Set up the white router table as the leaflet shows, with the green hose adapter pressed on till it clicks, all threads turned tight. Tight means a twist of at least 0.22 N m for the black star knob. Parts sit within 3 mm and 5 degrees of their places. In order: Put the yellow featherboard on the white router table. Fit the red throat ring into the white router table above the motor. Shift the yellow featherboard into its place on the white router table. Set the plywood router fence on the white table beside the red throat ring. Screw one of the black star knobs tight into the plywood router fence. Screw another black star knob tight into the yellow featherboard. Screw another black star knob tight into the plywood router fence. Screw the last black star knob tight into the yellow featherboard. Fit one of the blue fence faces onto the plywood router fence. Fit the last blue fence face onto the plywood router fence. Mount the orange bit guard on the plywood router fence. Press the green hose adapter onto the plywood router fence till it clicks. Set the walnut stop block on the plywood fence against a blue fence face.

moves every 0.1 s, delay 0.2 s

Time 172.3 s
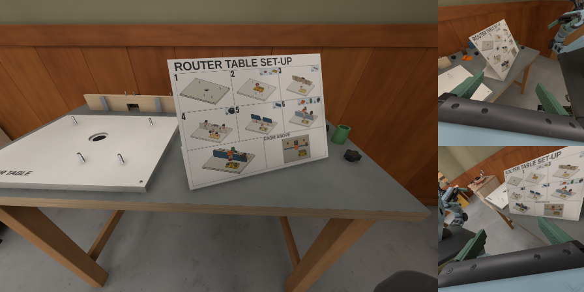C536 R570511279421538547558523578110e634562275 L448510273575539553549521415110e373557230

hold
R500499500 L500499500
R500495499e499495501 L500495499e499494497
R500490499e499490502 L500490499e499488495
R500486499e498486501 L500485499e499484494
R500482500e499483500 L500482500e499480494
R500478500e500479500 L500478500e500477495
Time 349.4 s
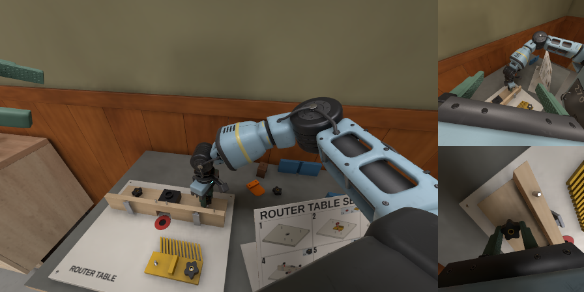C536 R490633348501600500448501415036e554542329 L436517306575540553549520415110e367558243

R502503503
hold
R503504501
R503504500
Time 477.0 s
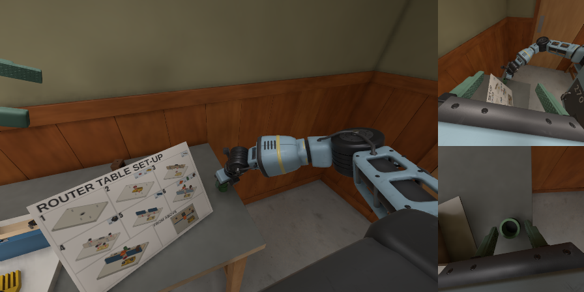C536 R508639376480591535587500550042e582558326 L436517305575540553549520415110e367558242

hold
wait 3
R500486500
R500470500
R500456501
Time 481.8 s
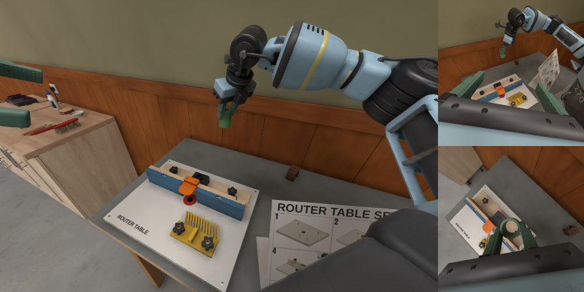C536 R508557376480591535587499550035e585522321 L436517306575539553549520415110e368558242

hold
hold
hold
hold
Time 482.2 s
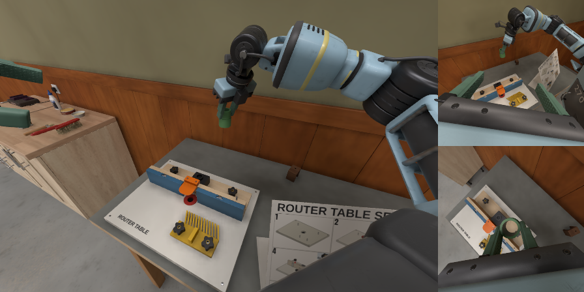C536 R507557376480591535587500550035e584522321 L436517306575540553549520415110e367558242

hold
R491509500500505500500
R478519500499511500500
R464521500499518500500
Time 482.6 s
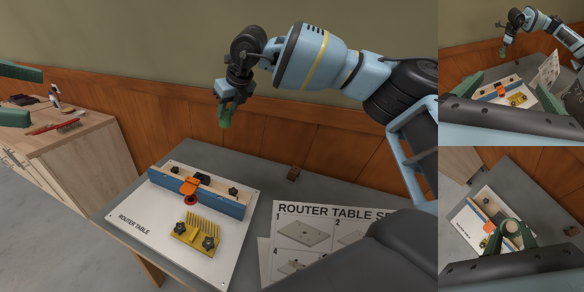C536 R507557376480591536587500549035e582522321 L436517306575540553549520415110e367558242

R458519499499522500500
R465529499500519500500
R476542499501513500500
R486550500500508501500
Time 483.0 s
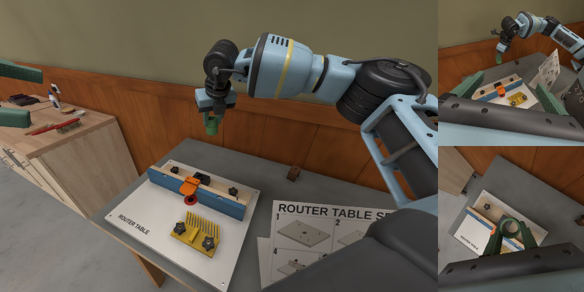C536 R492567376491592538597500524035e565523325 L436517306575540553549520415110e367558242

R490552500500506501500
R491554500500505500500e488521505
R490553499501504500500e486521504
R491550499500504501500
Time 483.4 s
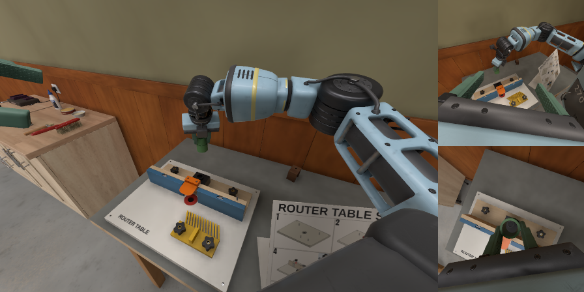C536 R485589376496592540599500511035e558533328 L436517306575540553549520415110e367558242

R493544499500504501500
R496535500
R498522500
R500510500
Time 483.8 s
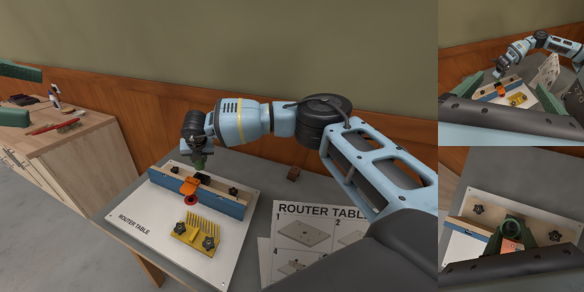C536 R482610376498592540600500505035e553543329 L436517306575540553549520415110e367558242

hold
hold
hold
R500503499500500499500
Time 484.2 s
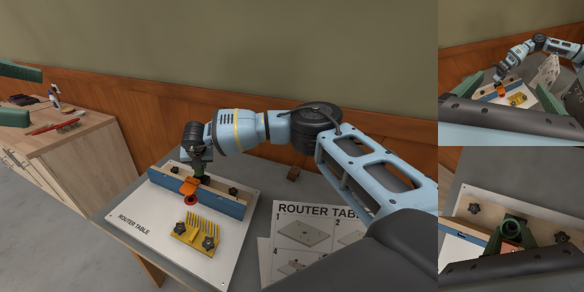C536 R482614376498591541600500505035e553544329 L436517306575540553549520415110e367558242

R501505498
R501505498
R500505499
R500505500
R500504500
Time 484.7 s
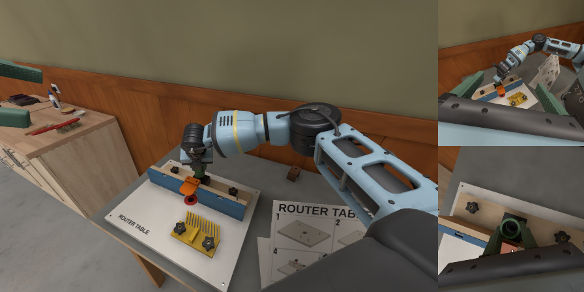C536 R482616375498591541600499505035e552545329 L436517306575540553549520415110e367558242

hold
hold
hold
R500500500
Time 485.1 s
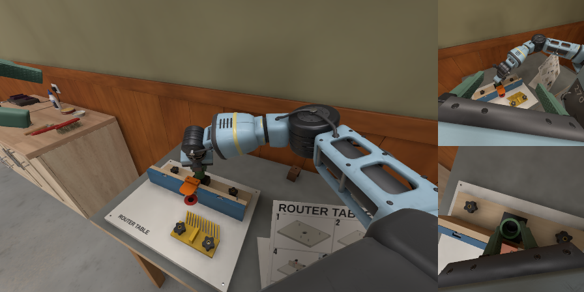C536 R482617375498591541600499505035e552546329 L436517306575540553549520415110e367558242

R500501501501500500500
R500502501
R499503500
R500504499
R500504500
R500504500
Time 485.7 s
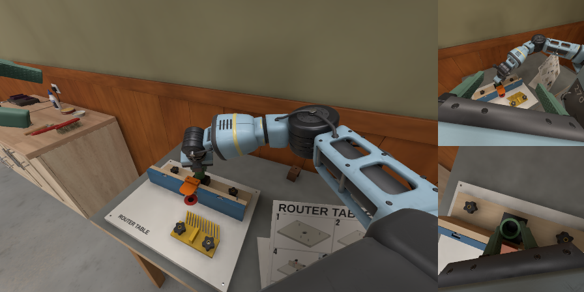C536 R482618375498591541600499505035e552546329 L436517306575540553549520415110e367558242

R500504500
R500505500
hold
hold
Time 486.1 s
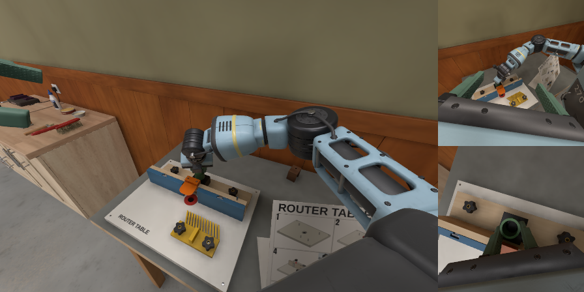C536 R482619375498591542600499505035e552547329 L436517306575540553549520415110e367558242

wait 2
R500505500
R500507500
R500509500
R500510500
R500510500
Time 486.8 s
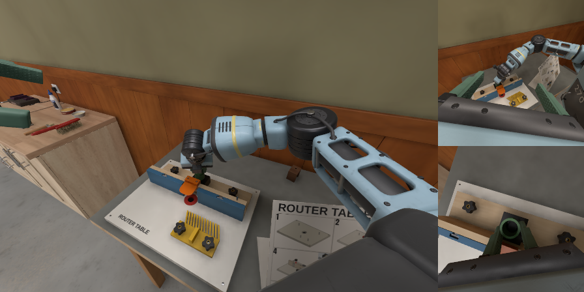C536 R482620376499591542600499505035e552547329 L436517306575540553549520415110e367558243

R500512500
R501514500
R501516501
R500518501
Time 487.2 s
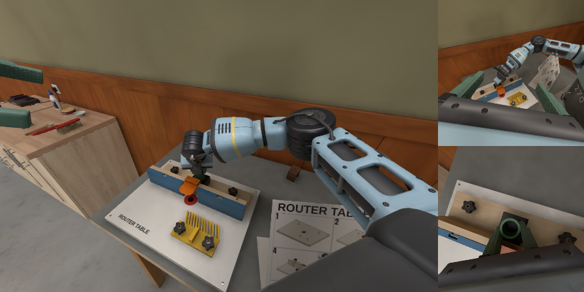C536 R482620376499590543600499505035e551548330 L436517306575540553549520415110e367558243

R500519501
R500521501
R500520500
R500521500
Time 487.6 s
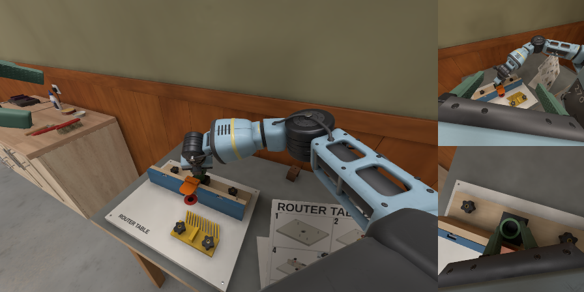C536 R482621376499590543600499505035e551549330 L436517306575540553549520415110e367558243

R500522500
hold
hold
R501513500
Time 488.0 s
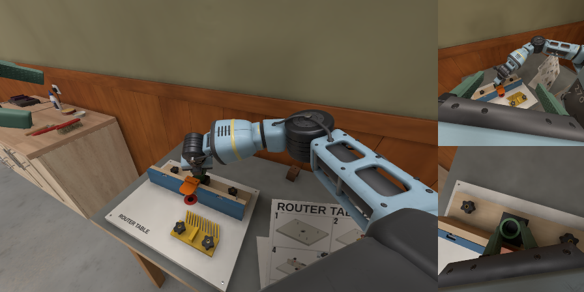C535 R482622377498590544600499505035e551549330 L436517306575540553549520415110e367559243

R501506500
R500503500
R500500500e497496499
R500499500
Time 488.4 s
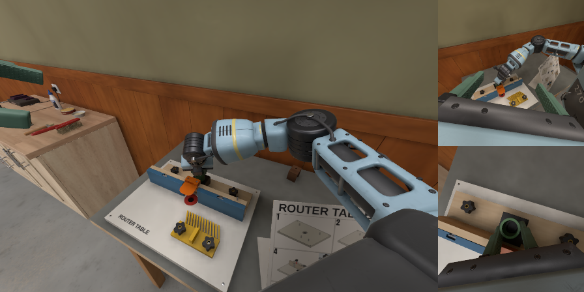C536 R482621375498590543600499506035e552548329 L436517305575540553549520415110e367558242

R500498500
hold
hold
R500499500499501500519
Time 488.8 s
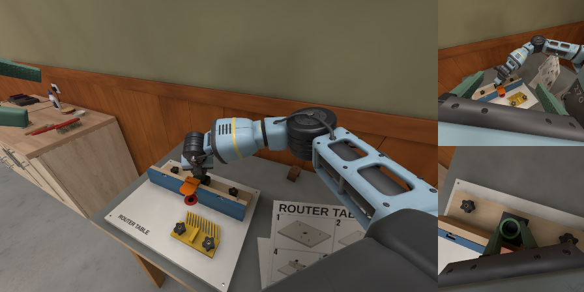C536 R482621375498591542600499506035e552547329 L437516305575539553549521415110e367558242

R500497500
R501490498
R501480498
R501474500
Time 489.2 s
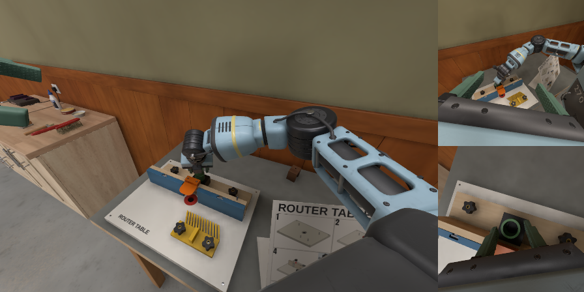C536 R482618376498591541600500505054e552546329 L436516306575539553549521415110e367558242

R500477500
R500488499
R500497499500500499500
hold
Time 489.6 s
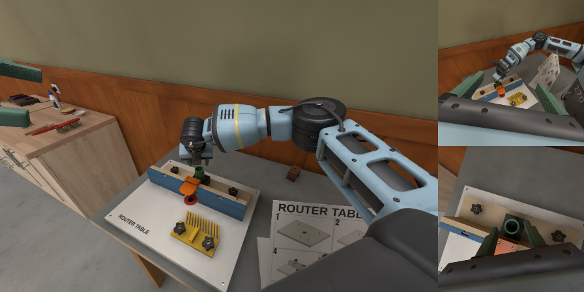C536 R482609375498591541600500505054e553541329 L436516306575539553549521415110e367558242

hold
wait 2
R500502500
R500503500
hold
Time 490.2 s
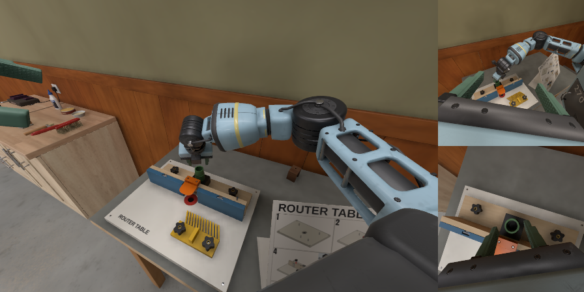C536 R482609375499591541600499505054e553541329 L436516306575539553549520415110e367558242

hold
hold
R514502502500497500500
R529503504500495501500
R542504507499493501500
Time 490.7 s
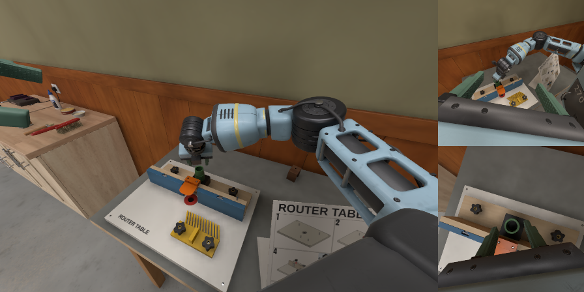C536 R483609375499591541600499506054e556541329 L436517306575539553549520415110e367558242

R550505508499490500503e550499496
R554506508500490499500e552499492
R554506508500490498504e551501489
R554506508500490497500e546502488
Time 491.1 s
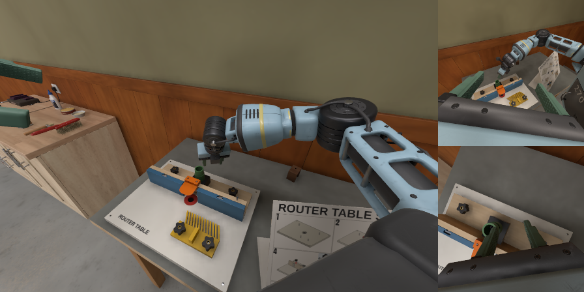C536 R502611378493591540598499518057e577541327 L436517306575539553549520415110e367558242

R554506508500491496506e542503486
R555505509500491495500e539502484
R556504509501491494508e535502483
R556506508501491493500e532503483
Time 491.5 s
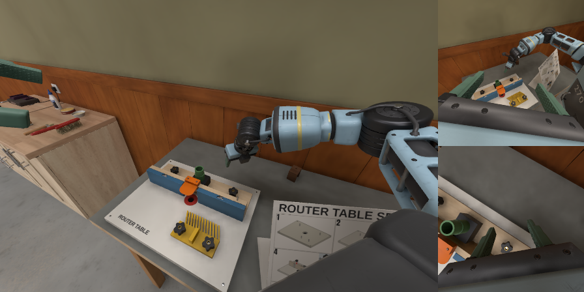C536 R526613381492592539594495532067e596542321 L436516305575539553549520415110e367558242

R555505508500492493505e529503482
R555506508499492493500e526504482
R555505509498491495504e525504482
R555507508496490497500e522505483
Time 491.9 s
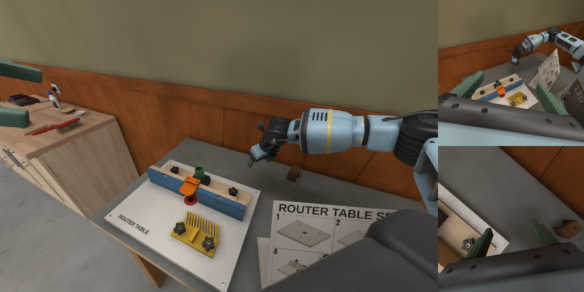C536 R551616384496592538588486545080e609543313 L436517306575539553549520415110e367558242

R554506508495489499500e519506484
R553504508493489501500e513505488
R554508506490489501500e507506494
R550507505490489502500e502506499
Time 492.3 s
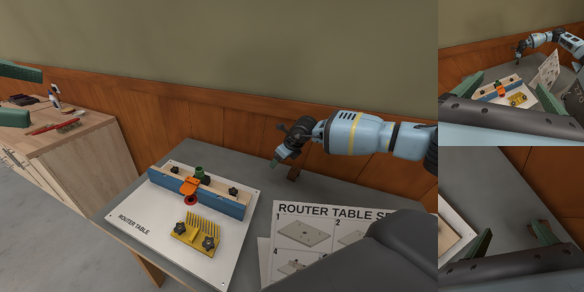C536 R575618387493595531580487559084e617546306 L436516306575539553549521415110e367558242

R544507505492490502500e497506503
R528509504495494502500
R513514501497497501500
R504512500
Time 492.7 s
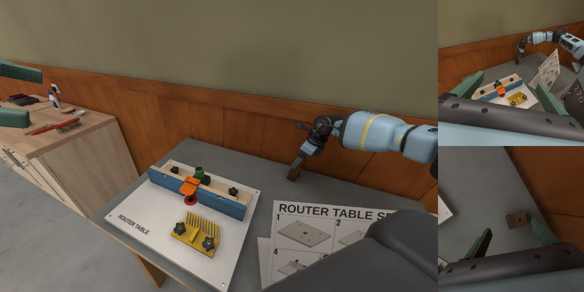C536 R596621388485598517571499571084e616549307 L436516306575539553549521415110e367558242

hold
hold
hold
hold
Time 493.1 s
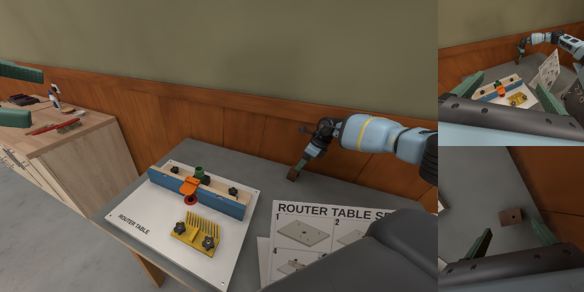C536 R598625388485598514569500572084e615550308 L436517306575540553549520415110e367558242

hold
hold
R499499500
hold
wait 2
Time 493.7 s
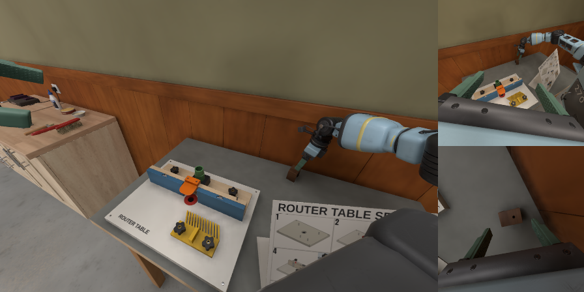C536 R597625388485598514569500572084e615550308 L436517306575540553549520415110e367558242

R498513502
R496526503
R494531504
R495528504
R496523503
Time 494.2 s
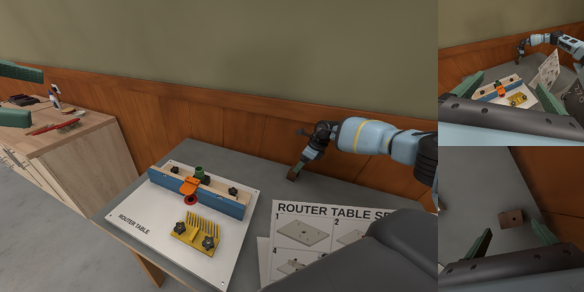C536 R596632389485598514569500572084e612553311 L436517306575540553549520415110e367558242

R497518502
R498510502
hold
R500500500
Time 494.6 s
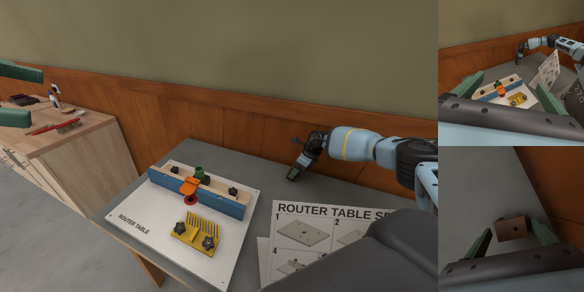C536 R595641391485598514569500572084e609557313 L436517306575540553549520415110e367558242

R500500499500500500462
hold
hold
hold
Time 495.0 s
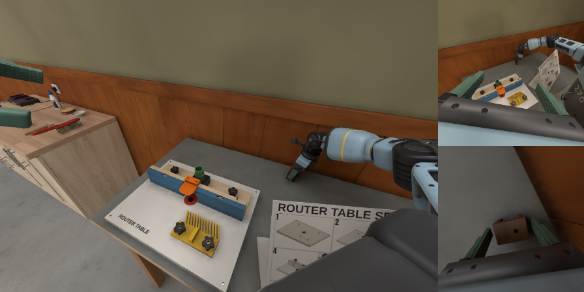C536 R595641391485598514569500572068e609557313 L436517306575540553549520415110e367558242

hold
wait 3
R498485499501500499500
R495470497502500498500
R486463490504499496500
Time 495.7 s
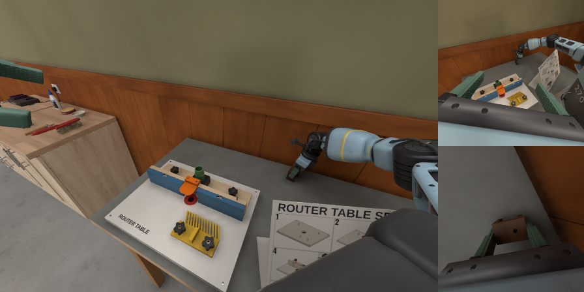C536 R595641390485598514569500572057e610556312 L436517306575540553549520415110e367558242

R477465484507498495500
R471464480509498494500
R467464477509497493500
R462467475508496494500e509487490
